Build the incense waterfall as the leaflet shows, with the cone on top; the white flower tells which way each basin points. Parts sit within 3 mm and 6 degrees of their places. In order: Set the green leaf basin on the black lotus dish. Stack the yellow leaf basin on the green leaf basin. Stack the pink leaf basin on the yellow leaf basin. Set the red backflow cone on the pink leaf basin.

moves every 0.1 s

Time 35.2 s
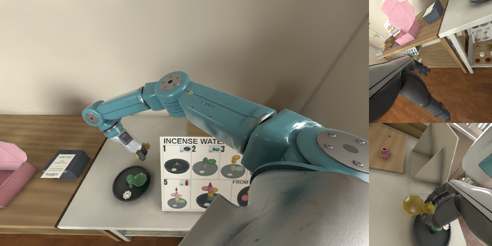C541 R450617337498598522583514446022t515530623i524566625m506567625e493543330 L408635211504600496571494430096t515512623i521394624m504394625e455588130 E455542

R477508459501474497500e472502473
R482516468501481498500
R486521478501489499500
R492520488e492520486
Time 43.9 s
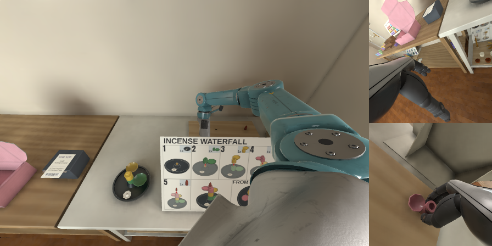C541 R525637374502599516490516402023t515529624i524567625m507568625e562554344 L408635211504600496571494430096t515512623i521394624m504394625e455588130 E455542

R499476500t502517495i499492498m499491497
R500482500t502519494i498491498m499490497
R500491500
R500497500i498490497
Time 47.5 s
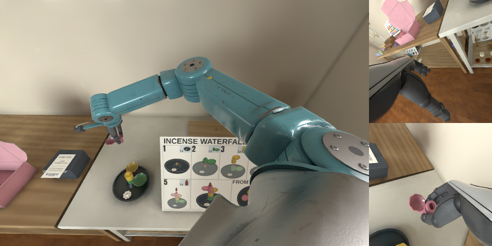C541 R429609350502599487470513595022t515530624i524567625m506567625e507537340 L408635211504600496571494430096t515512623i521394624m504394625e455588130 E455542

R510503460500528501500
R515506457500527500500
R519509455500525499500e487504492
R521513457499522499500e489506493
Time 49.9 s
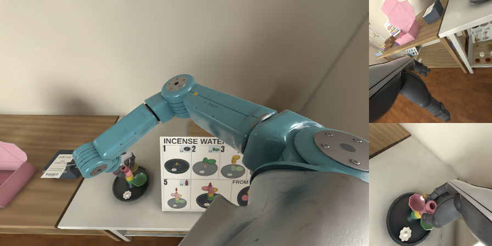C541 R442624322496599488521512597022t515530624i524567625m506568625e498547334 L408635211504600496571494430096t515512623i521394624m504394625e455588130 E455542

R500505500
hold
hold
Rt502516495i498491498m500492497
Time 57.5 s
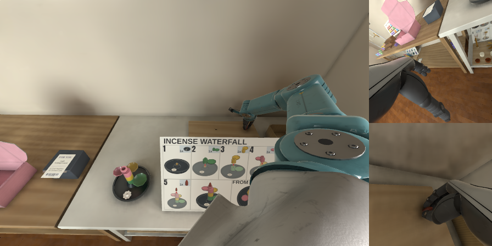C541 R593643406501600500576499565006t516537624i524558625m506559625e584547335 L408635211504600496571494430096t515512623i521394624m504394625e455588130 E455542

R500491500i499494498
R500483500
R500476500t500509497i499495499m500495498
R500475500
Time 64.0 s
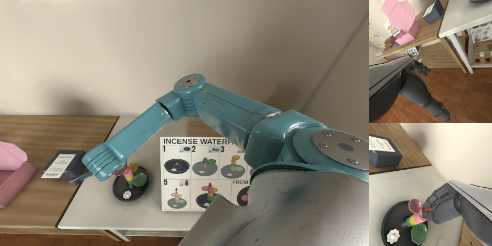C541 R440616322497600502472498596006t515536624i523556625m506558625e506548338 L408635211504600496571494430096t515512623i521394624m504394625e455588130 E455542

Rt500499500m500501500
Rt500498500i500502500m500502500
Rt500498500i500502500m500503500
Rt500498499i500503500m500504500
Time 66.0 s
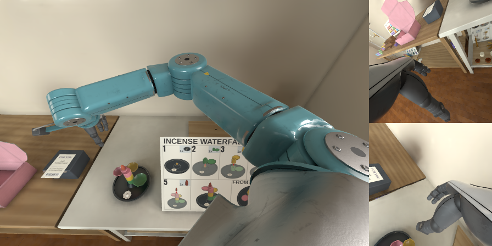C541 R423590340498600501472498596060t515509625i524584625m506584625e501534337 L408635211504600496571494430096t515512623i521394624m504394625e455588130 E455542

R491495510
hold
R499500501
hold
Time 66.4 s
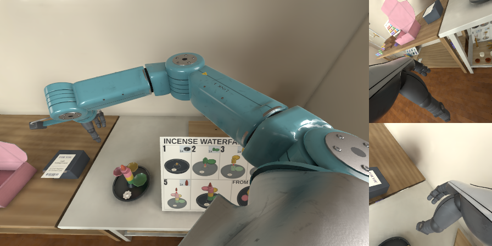C541 R421588342498600501472498596060t515509625i524584625m506584625e500533336 L408635211504600496571494430096t515512623i521394624m504394625e455588130 E455542

hold
R500500500
hold
hold
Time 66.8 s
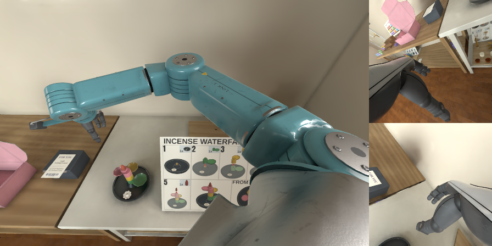C541 R421588342497600501472498596060t515509625i524584625m506584625e500533336 L408635211504600496571494430096t515512623i521394624m504394625e455588130 E455542

hold
hold
hold
hold
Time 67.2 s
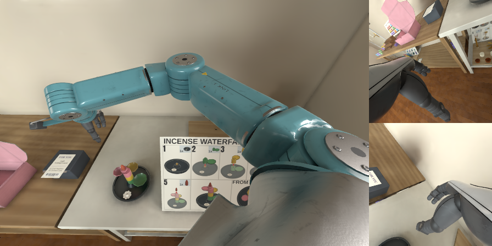C541 R421588342497600501472498596060t515509625i524584625m506584625e500533336 L408635211504600496571494430096t515512623i521394624m504394625e455588130 E455542

done
